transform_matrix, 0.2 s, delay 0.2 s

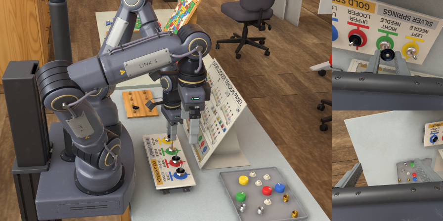R 301 -351 1269, 0 0 -100, 0 100 0, 110. L 323 96 960, 0 0 -100, -21 98 0, 29. Base. Camera 118 -1280 1839, 12 87 -49, 99 -12 1
right matrix: -1.000 -0.001 -0.001 0.301 -0.001 1.000 0.000 -0.351 0.001 0.000 -1.000 1.269; gripper: 0.110
left matrix: -0.978 -0.209 0.001 0.323 -0.209 0.978 0.004 0.096 -0.001 0.004 -1.000 0.960; gripper: 0.029
base: 0.000 0.000 0.000

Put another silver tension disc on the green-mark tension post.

right matrix: -1.000 -0.001 -0.002 0.300 -0.001 1.000 0.001 -0.351 0.002 0.001 -1.000 1.269
left matrix: -0.981 -0.195 -0.001 0.325 -0.195 0.981 -0.001 0.089 0.001 -0.001 -1.000 0.957; gripper: 0.021
